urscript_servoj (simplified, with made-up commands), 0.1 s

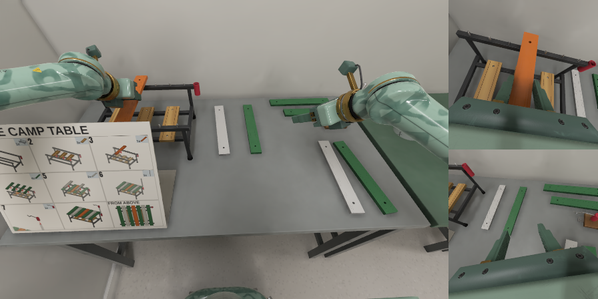R joints 50 59 -39 117 78 -75 -139, 560 -255 190, 63 31 -71, 44 -90 0, 59. L joints 104 48 -105 95 68 -60 -100, 668 274 192, 70 0 -72, 0 -100 0, 39. Torso joints 291. Base. Camera 161 -3 540, 63 -3 -78, -4 -100 0
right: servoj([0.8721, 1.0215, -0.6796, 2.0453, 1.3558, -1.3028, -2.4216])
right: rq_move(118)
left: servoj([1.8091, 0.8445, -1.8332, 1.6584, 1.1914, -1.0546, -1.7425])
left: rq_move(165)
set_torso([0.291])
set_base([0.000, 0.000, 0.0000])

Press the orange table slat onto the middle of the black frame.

right: servoj([0.8712, 1.0210, -0.6799, 2.0443, 1.3548, -1.3018, -2.4225])
left: servoj([1.8154, 0.8411, -1.8631, 1.6550, 1.1748, -1.0299, -1.7306])
left: rq_move(189)
set_base([0.000, 0.000, -0.0001])
